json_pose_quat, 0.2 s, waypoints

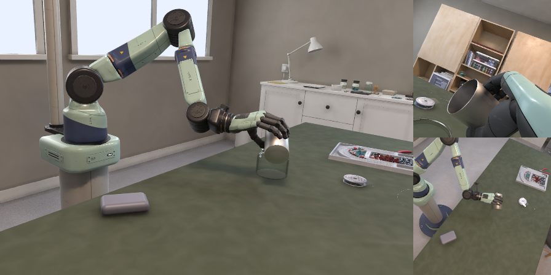R 629 235 138, 67 40 -63, 66 6 74, 60, tips 16 9 125, 21 84 125, 4 84 125, -12 84 122, -27 80 109. Camera 1080 -667 398, -60 76 -26, 77 63 6
{"arm": {"position": [0.629, 0.235, 0.138], "rotation": [0.155, 0.553, 0.713, 0.402], "gripper": 0.060, "thumb": [0.016, 0.009, 0.125], "index": [0.021, 0.084, 0.125], "middle": [0.004, 0.084, 0.125], "ring": [-0.012, 0.084, 0.122], "little": [-0.027, 0.080, 0.109]}}

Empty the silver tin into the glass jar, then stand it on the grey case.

{"arm": {"position": [0.629, 0.236, 0.139], "rotation": [0.201, 0.534, 0.726, 0.384], "gripper": 0.045, "thumb": [0.016, 0.035, 0.121], "index": [0.021, 0.069, 0.124], "middle": [0.004, 0.076, 0.124], "ring": [-0.012, 0.081, 0.122], "little": [-0.027, 0.081, 0.109]}}
